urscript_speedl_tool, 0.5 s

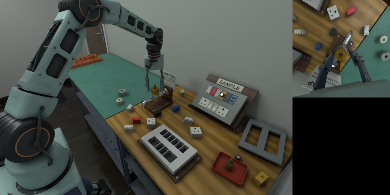R 31 429 740, 1 100 0, -99 1 12, 60. Base. Camera 560, -2 55 83, 100 4 0

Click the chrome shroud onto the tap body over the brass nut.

speedl(in_tool([-0.003, 0.007, -0.105, 0.00, -0.01, -0.54]), a=5)
rq_move(122)
set_base([0.000, 0.000, 0.000])
